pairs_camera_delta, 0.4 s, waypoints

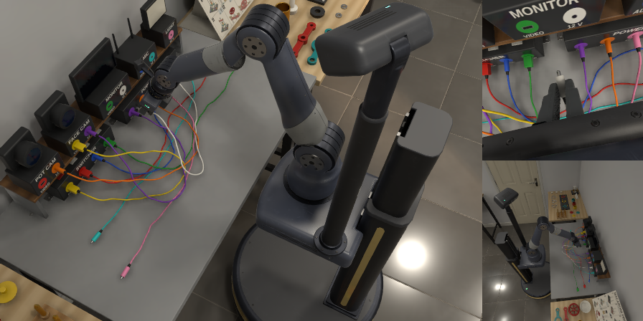R -288 -156 1523, -47 34 82, 36 -77 53, 11. Base. Camera 1320, 0 -56 -83

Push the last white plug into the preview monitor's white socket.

position x=-38 y=-49 z=+26 rotation rx=-0.1 ry=+3.5 rz=+5.2 grip=-11 | base forward=+0 left=+0 turn_left=+0.0
